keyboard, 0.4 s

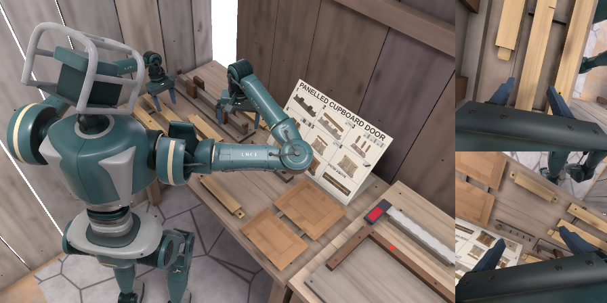R 42 874 891, 0 100 0, -99 0 16, 110. L -257 1079 1207, 18 96 -22, -76 0 -65, 67. Base. Camera 1170, 1 75 66, 100 -1 0

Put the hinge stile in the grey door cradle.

L> d1 f12 w1
